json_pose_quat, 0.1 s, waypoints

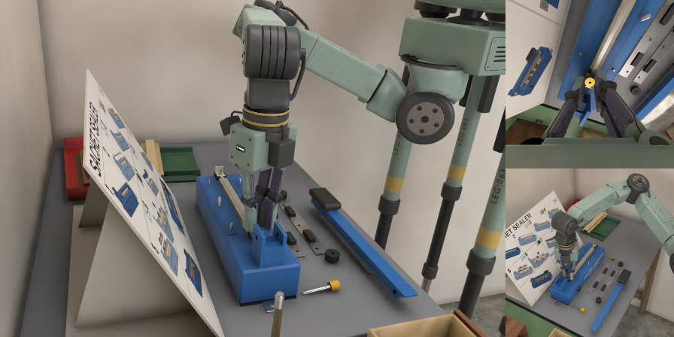R 667 102 858, 0 0 -100, -97 -23 0, 15. Base. Camera 986 619 1201, -47 -79 -40, -87 48 7
{"arm": {"position": [0.667, 0.102, 0.858], "rotation": [0.002, 0.786, -0.619, -0.001], "gripper": 0.015}, "base": [0.000, 0.000, 0.000]}

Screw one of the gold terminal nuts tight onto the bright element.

{"arm": {"position": [0.666, 0.102, 0.861], "rotation": [0.002, 0.916, -0.402, -0.001], "gripper": 0.022}}
